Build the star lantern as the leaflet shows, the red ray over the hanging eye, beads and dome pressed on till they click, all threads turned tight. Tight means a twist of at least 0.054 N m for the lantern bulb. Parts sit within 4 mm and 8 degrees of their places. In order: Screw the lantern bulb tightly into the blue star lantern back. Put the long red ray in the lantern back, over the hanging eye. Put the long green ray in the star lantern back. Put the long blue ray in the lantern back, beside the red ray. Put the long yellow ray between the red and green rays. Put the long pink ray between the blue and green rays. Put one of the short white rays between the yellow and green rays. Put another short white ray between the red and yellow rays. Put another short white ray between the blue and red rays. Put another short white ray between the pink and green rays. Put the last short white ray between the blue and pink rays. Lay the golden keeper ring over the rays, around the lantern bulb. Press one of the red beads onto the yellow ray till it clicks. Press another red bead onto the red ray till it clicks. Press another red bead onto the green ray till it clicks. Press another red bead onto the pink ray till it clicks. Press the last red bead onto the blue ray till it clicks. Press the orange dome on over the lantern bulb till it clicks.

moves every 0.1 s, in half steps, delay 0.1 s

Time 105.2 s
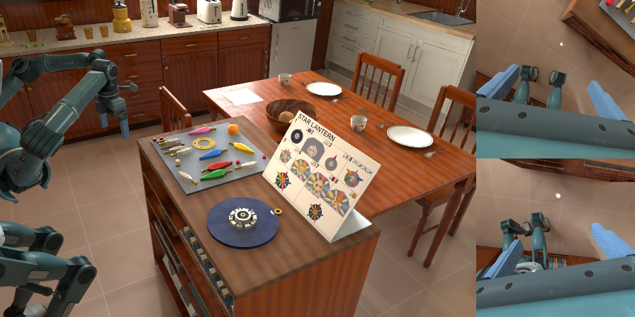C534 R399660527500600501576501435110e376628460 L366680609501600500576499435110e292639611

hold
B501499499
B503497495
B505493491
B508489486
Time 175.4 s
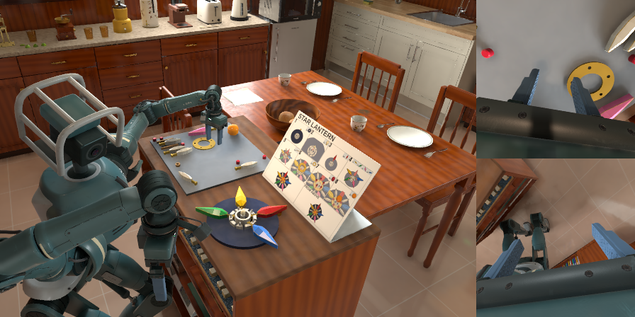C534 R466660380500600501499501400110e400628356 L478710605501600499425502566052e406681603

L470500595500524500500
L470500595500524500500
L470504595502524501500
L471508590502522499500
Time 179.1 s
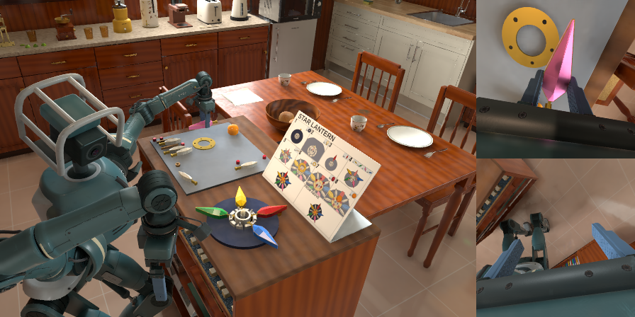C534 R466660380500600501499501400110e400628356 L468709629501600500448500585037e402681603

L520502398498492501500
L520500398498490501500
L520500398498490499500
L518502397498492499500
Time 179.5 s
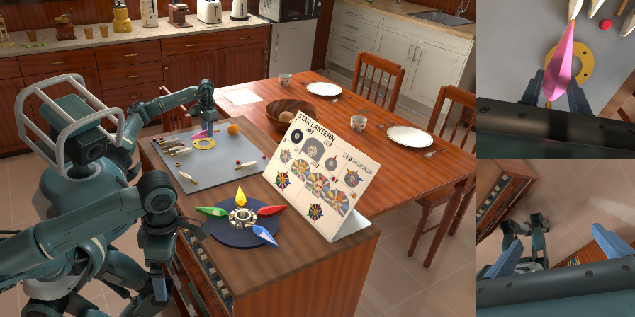C534 R466660380500600501499501400110e400628356 L472708606501600500442501581037e402681603

L518502395499492502500
L520500396500492500500
Re501500498 L520500398498492499500e536484496
L520500398498490499500
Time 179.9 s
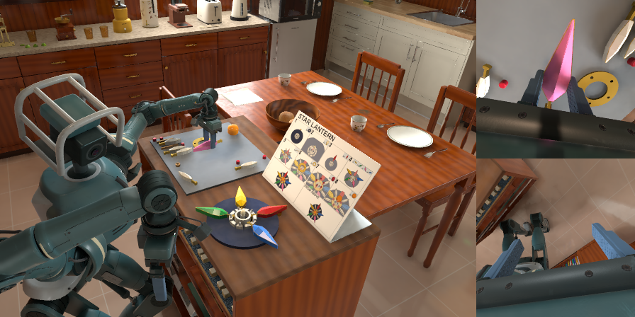C534 R466660380500600501499501400110e400628356 L476709583501600500437500578037e409680602

L521498394498490499500
L520502396498492501500
L519500400498492499500
L520500398500492500500
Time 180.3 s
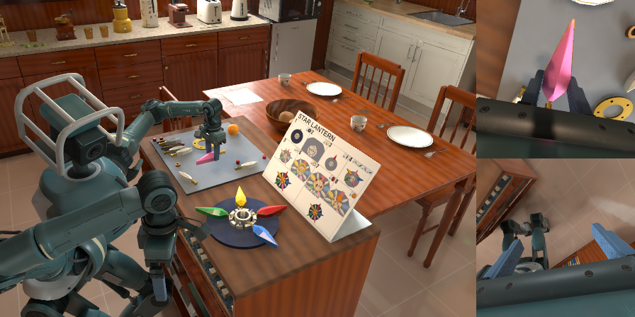C534 R466660380500600501499501400110e400628356 L481709560501600499432501573037e422676599

L518500397500492500500
L519500400498490499500
L519500400498490499500e569476459
L520500398500492500500e571474451
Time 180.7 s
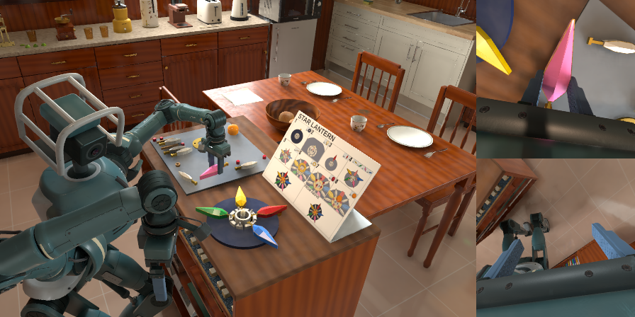C534 R466660380500600501499501400110e400628356 L485709538501600499427501568037e438671591

L519500400500492500500e572478443
L519500400498492499500e566480439
L517498399498492499500
L518498397498490499500
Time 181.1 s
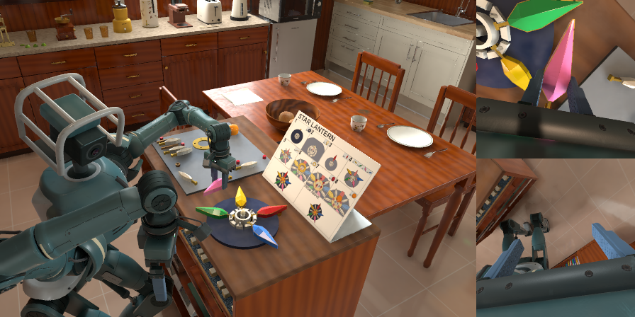C534 R466660380500600501499501400110e400628356 L489709515500600499422501563037e454666577

L519500400500490500500
L519502400500492500500
L519500400499492498500
L518500403499492498500
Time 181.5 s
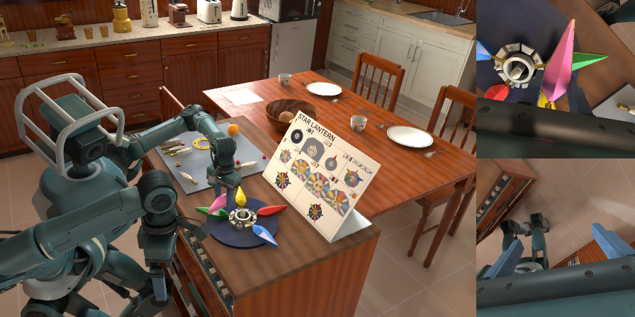C534 R466660380500600501499501400110e400628356 L494709492500600499418500557037e466664559

L515504417498494499500
L512510435498494499500
L508510457
L505508474500498500500
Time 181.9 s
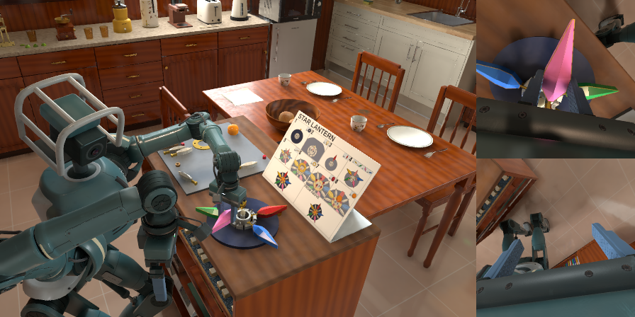C534 R466660380500600501499501400110e400628356 L497710475500600499415501553037e471663545

L503504488
hold
hold
hold
hold
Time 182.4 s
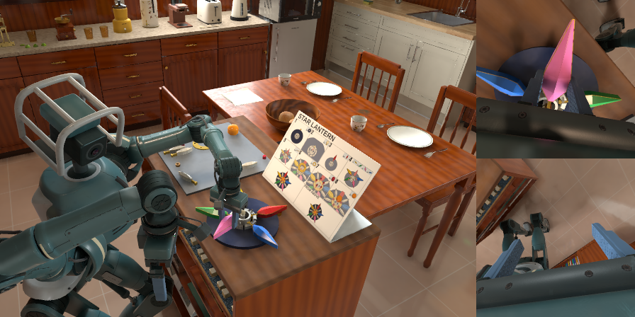C534 R466660380500600501499501400110e400628356 L497711473500600499415501553037e471664544

L500512500
L498526499
L498534499
L500536500
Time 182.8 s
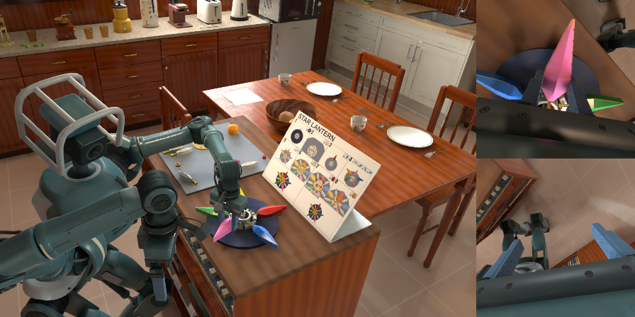C534 R466660380500600501499501400110e400628356 L497716473500600499415501553037e472666544

L500532500
L499524502
L499518502
L500516500
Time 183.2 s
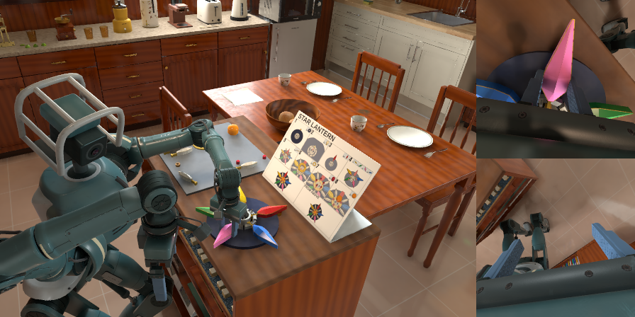C534 R466660380500600501499501400110e400628356 L497721473501600499415501553037e472669545

L500514500
L500508500
hold
hold
L498502499500500500515
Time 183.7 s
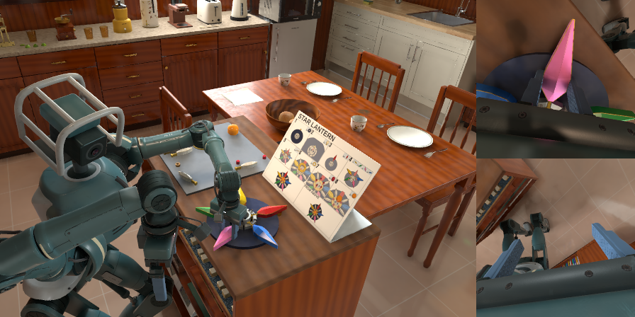C534 R466660380500600501499501400110e400628356 L497723473501600499415501553037e473670545

hold
hold
hold
hold
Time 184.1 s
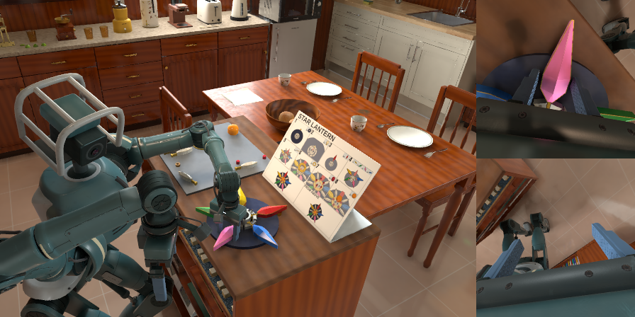C534 R466660380500600501499501400110e400628356 L497723473501600499415501553052e473670545

hold
L500490500500500500493
L500478500
L499460502
L498448506500504500500
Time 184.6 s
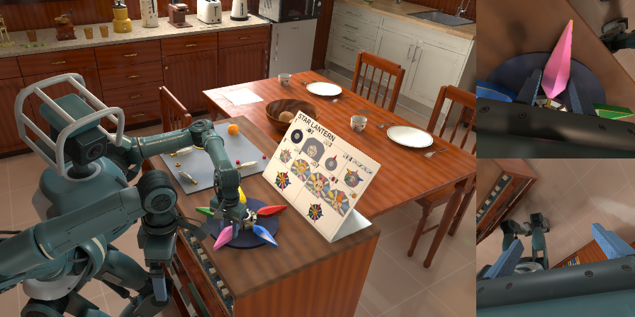C534 R466660380500600501499501400110e400628356 L497718473501600499415501553045e472667545

L491450518500512500500
L482460535500520500500
L471478552499532502500
L463492567500542500500
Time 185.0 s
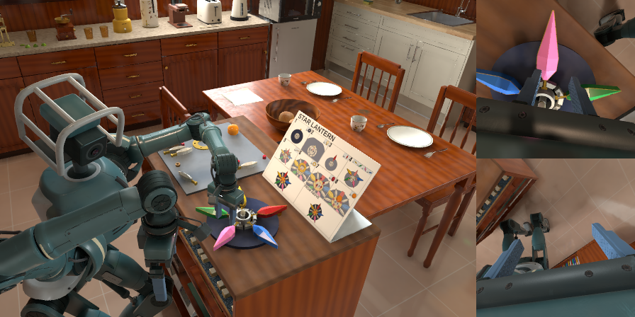C534 R466660380500600501499501400110e400628356 L493710480500600498425501566045e469664552

L455500579502550501500
L454500585502554501500
L453500587499554502500
L451500586499554502500e445512580
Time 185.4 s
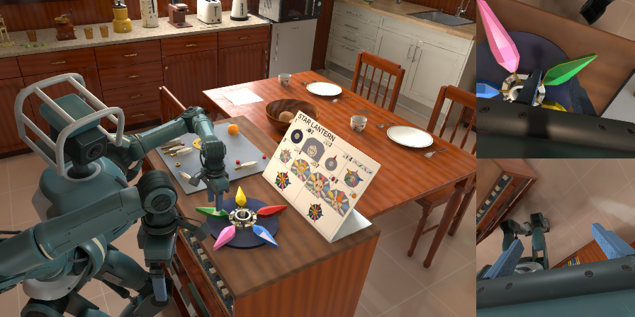C534 R466660380500600501499501400110e400628356 L483710498500600499456502590045e460667570

L451500586502556501500e440512575
L451500586502556501500e432516575
L451500588501554502500
L453500589499554502500
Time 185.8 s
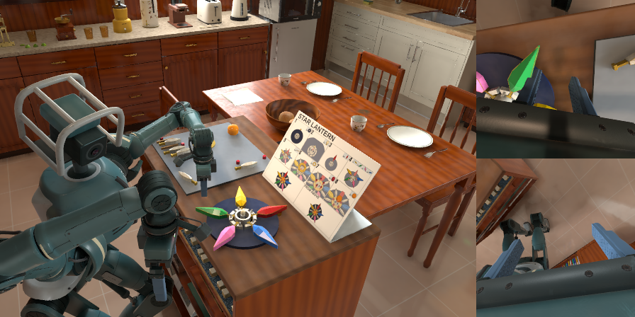C534 R466660380500600501499501400110e400628356 L472710518500600499497501600045e445671587

L453500587500556500500
L451502586500556500500
L451504586501554502500
L455508581501552502500
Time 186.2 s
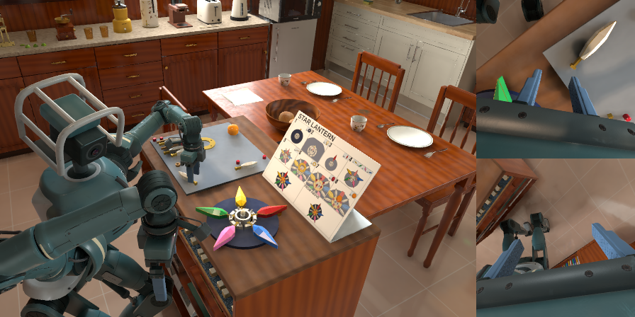C534 R466660380500600501499501400110e400628356 L461710537500600499539501592045e423677599

L462516569500544500500
L471522554500534500500
L480520536502524501500
L488516520500514500500
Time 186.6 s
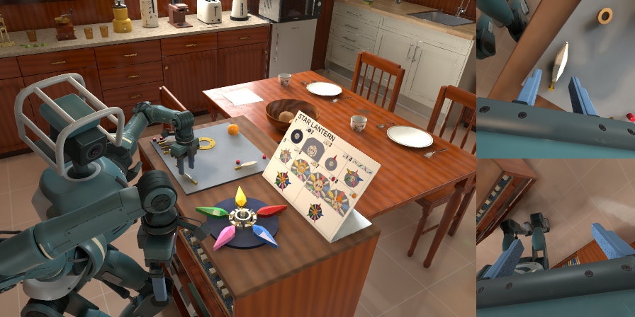C534 R466660380500600501499501400110e400628356 L454714549500600499562501578045e405680603

L495508509500506500500
hold
hold
L500514500500500500485
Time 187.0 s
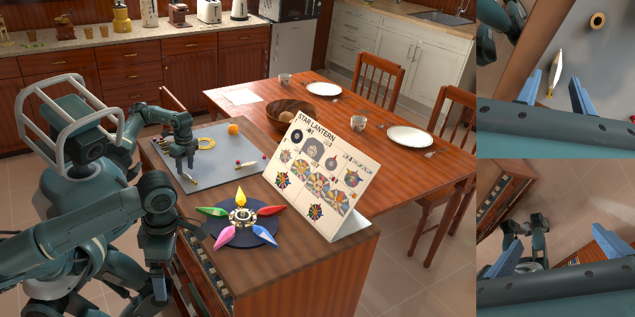C534 R466660380500600501499501400110e400628356 L454715551500600499564501577045e403681603

L500528500
L500532500
L500532500
L500524500
